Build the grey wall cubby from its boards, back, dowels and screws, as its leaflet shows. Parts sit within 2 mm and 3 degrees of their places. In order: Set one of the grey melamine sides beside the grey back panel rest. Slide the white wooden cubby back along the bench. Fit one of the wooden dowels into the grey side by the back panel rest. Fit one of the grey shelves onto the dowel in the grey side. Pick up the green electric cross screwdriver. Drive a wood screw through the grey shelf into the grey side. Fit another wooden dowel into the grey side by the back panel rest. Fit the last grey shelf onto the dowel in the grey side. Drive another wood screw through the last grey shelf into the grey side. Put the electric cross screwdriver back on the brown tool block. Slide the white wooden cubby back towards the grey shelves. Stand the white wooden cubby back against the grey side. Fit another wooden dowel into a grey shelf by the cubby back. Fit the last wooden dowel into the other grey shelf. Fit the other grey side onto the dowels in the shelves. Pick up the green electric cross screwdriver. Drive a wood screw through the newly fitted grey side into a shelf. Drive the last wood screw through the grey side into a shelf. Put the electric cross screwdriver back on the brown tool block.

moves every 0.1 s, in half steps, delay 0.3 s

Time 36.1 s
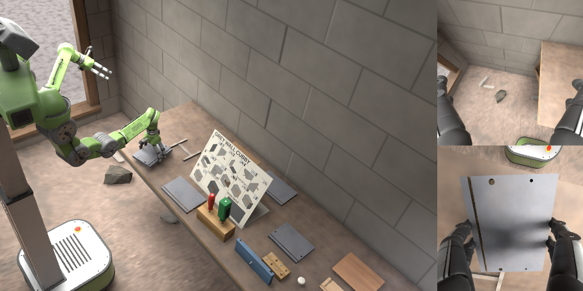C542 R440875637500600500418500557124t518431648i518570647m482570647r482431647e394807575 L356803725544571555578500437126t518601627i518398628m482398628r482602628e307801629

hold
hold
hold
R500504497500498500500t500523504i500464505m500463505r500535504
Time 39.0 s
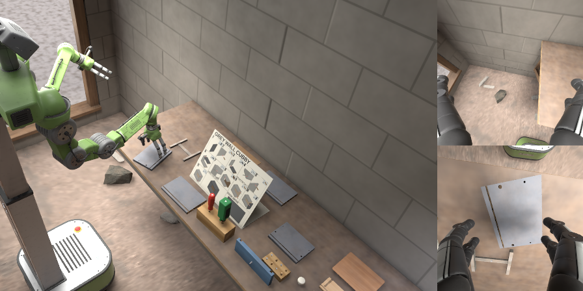C542 R443861634506600504429502570116t518431647i518563647m482564647r482435647e393806571 L356803725545571555578500437126t518600628i518398629m482399629r482602629e307801629

R545424451528580489500t500510500i500488500m500488500r500512500
R545422451532580491500t500509500i500488500m500488500r500512500
R545422451536580492500t500509500i500488500m500488500r500512500
R544422448539580494500t500509500i500488500m500488500r500512500
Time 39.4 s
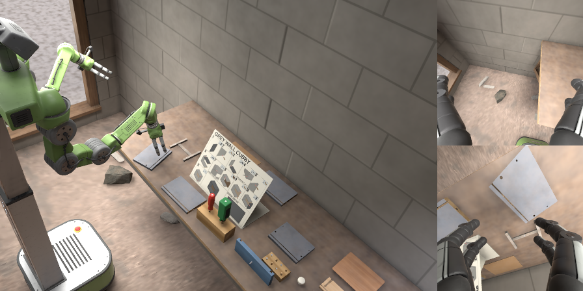C542 R453845625522597514478491597091t518442647i518549647m482550647r482450647e389805562 L356803725545571555578500437126t518600628i518398629m482399629r482602629e307801629

R544420448544578495500t500510500i500488500m500488500r500512500
R544420448548576496500t500510500i500488500m500488500r500512500
R546420450551574499500t500510500i500488500m500488500r500512500
R545420451554572502500t500512500i500488500m500488500r500512500
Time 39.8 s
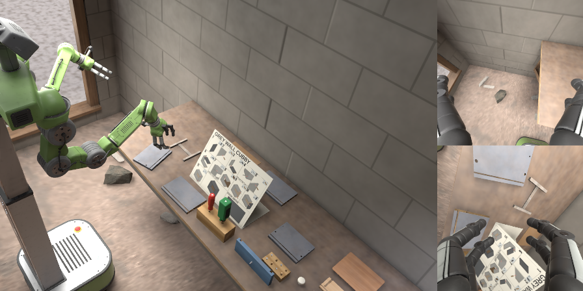C542 R463828615537590523536463586066t518453647i518535647m482536647r482464647e387803554 L356803725545571555578500437126t518600628i518398629m482399629r482602629e307801629

R545422451558568503500t500512500i500494500m500495500r500505500
R545424451560564504500t500512500i500495500m500495500r500506500
R543424450560562507500t500512500
R542426452562558508500t500504499i500492498m500492498r500508498
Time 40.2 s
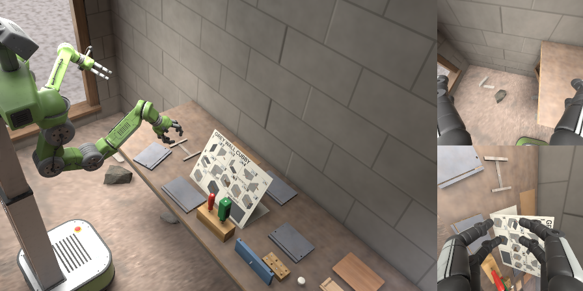C542 R474810604553579532571439535039t518467647i518521647m482522647r482477647e386801549 L356803725545571555578500437126t518600628i518398629m482399629r482602629e307801629

R541428456563552507500t500515495i500476490m500475490r500525490
R541430456562548508500t500503500i500501500m500501500r500499500
R538432456562544511500t500511497i500490496m500489496r500511496
R535436459560540510500t500496503i500513505m500512504r500489504
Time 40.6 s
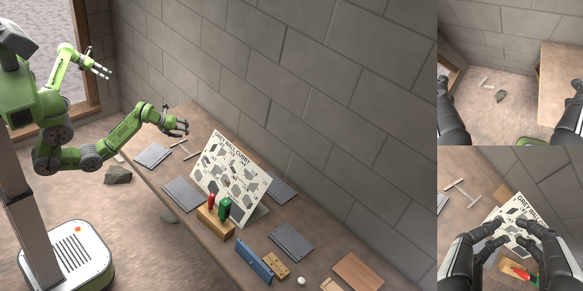C542 R484794594564566539576442471021t518478646i518515646m482516646r482484646e387799545 L356803725545571555578500437126t518600628i518398629m482399629r482602629e307801629

R534438461559536508500
R531444464557532510500t500495502m500510503
R527448468550526509500i500505501r500495501
R517468480530516505500
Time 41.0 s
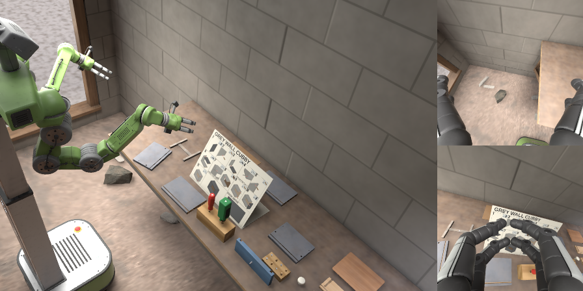C542 R493779586573552544563473428009t518485645i518510645m482511645r482489644e389795542 L356803725545571555578500437126t518600628i518398629m482399629r482602629e307801629

R504490493
R497498497501500498500
hold
hold
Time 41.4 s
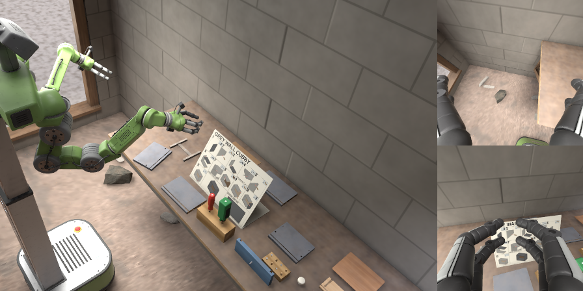C542 R498770580577543546551500414020t518482646i518518647m482518646r482482646e392793540 L356803725545571555578500437126t518600628i518398629m482399629r482602629e307801629

hold
B503496500
B509489500
B516482500
R511506496 B523475500
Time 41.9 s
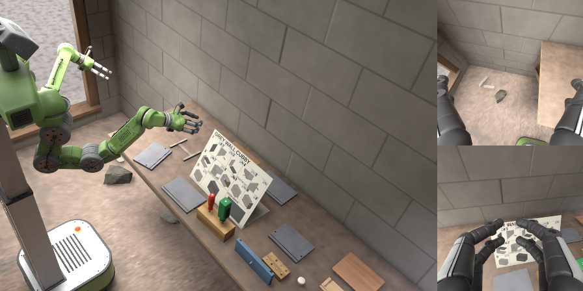C542 R498770580577543547552500414020t518482646i518518647m482518646r482482646e392793540 L356803725545571555578500437126t518600628i518398629m482399629r482602629e307801629

B529468500
B534462500
B537458500
B541455500
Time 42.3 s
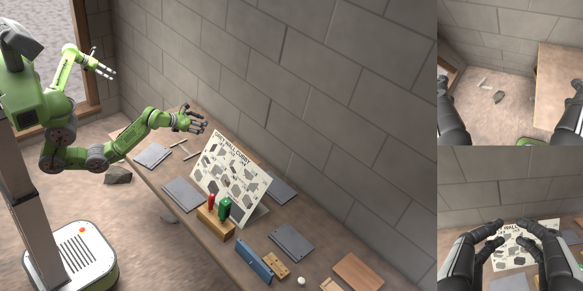C542 R506769579578542547552499414020t518482646i518518647m482518646r482482647e401793538 L364803724545570555578499437126t518600628i518398629m482399629r482601629e316801628

B543452500
B545450500
B545449500
B544450500
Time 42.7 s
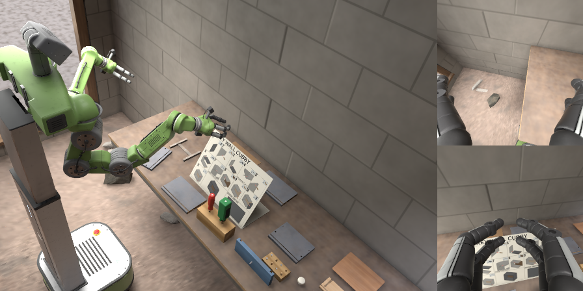C542 R531770576577543547552500414020t518482646i518518647m482518646r482482647e425793535 L389803721545571555578500437126t518600628i518398629m482399629r482601629e340801625

B543452500
B540455500
B537458500
B532464500
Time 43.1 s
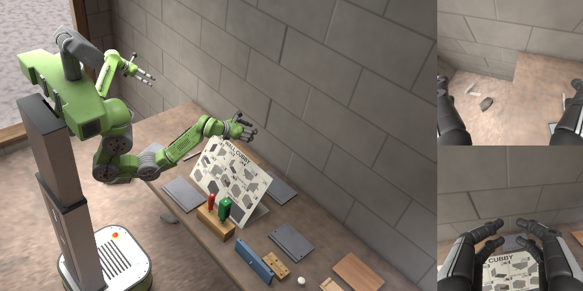C542 R561770573577543547552500414020t518482646i518518647m482518646r482482647e455793532 L419803717544571555578500437126t518600628i518398629m482399629r482601629e370801621

B527470500
B521476500
B515483500
B508491500
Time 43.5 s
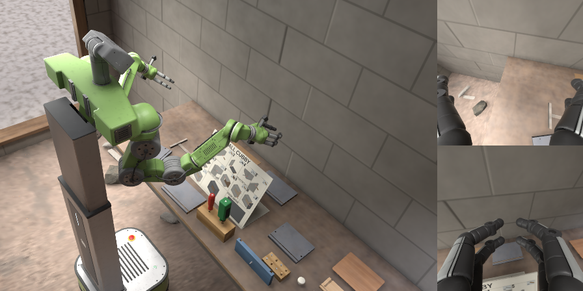C542 R586771569577543547552500414020t518482646i518518647m482518646r482482647e479793529 L443803714544571555578500437126t518600628i518398629m482399629r482601629e394801618

hold
hold
hold
hold
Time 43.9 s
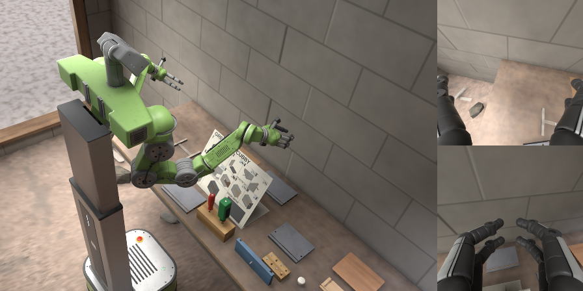C542 R596771568577543547552500414020t518482646i518518647m482518646r482482647e489793527 L454803712544571555578500437126t518600628i518399629m482399629r482601629e404801617

hold
hold
hold
hold
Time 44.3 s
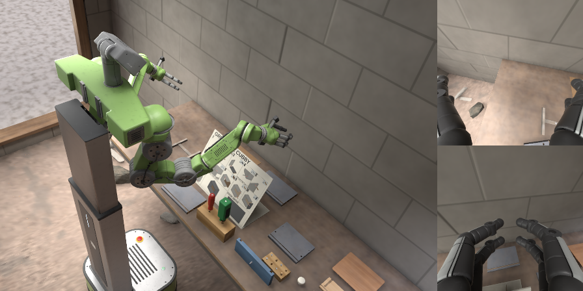C542 R594770568578542547552500414020t518482646i518518647m482518646r482482647e489793527 L452803713545570555578500437126t518600628i518399629m482399629r482601629e404801617

hold
hold
R498502499 L498502499
R500512500e502512501 L500512500e502514501
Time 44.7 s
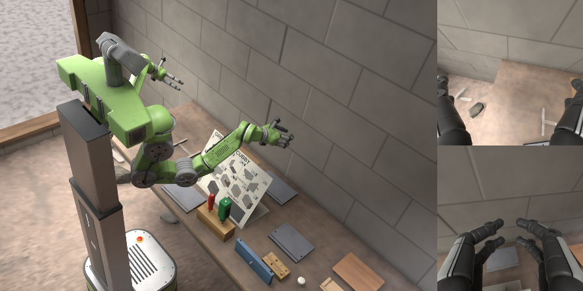C542 R596770568577543547552500414020t518482646i518518647m482518646r482482647e489793527 L453803713544571555578500437126t518600628i518399629m482399629r482601629e404801617

R498528499e502528501 L501526498e502528501
R498542499e500540500 L498540499e500540500
R498550499e497546500 L498550499e498546496
R497548497e498546499 L497548497e500546497
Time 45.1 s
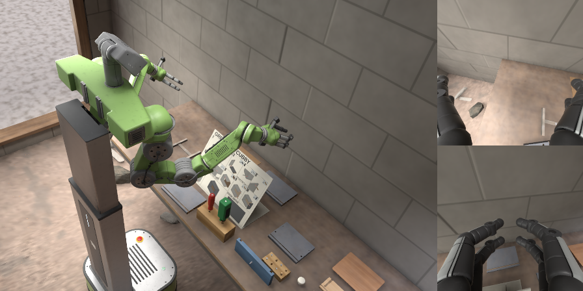C542 R595771568577543547552500414020t518482646i518518647m482518646r482482647e489794527 L453805713545571555578500437126t518600628i518399629m482399629r482602629e404802617

R497542497e500544500 L497544497e500544500
R498540499e502542501 L498542499e502544501
R498542499e502544501 L498542499e502544501
R498544499e502546501 L498542499e502544501
